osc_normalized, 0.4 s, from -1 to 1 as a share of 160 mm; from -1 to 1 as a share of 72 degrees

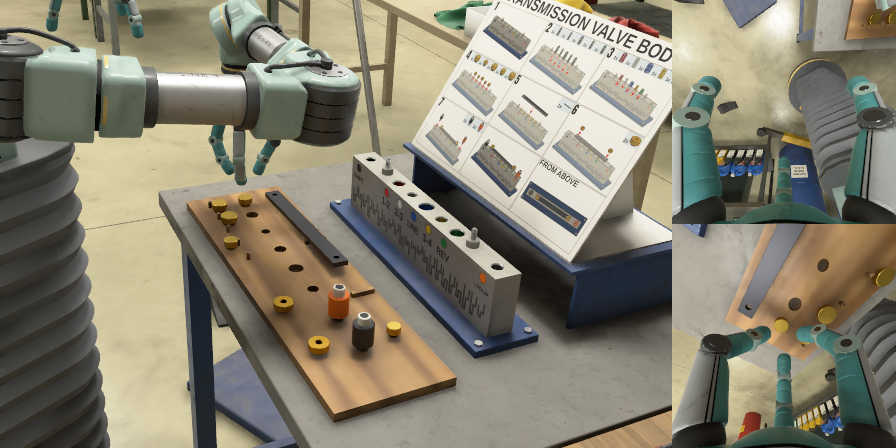R 476 -163 81, 0 0 -100, -92 39 0, 35, tips 0 -26 146, 22 13 146, -22 13 146. L 439 110 281, 0 0 -100, 0 -100 0, 142, tips 0 82 147, 71 -41 147, -71 -41 147. Base. Camera -411 -1007 644, 71 52 -48, 61 -79 4

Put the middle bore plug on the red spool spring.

[0.015, 0.002, -0.171, 0.000, 0.003, 0.188, 0.63, 0.000, 0.035, 0.000, -0.028, -0.020, 0.000, 0.028, -0.020, 0.000, 0.000, 0.000, 0.000, 0.000, 0.000, 0.000, -1.00, 0.000, 0.000, 0.000, 0.000, 0.000, 0.000, 0.000, 0.000, 0.000, 0.000, 0.000, 0.000]
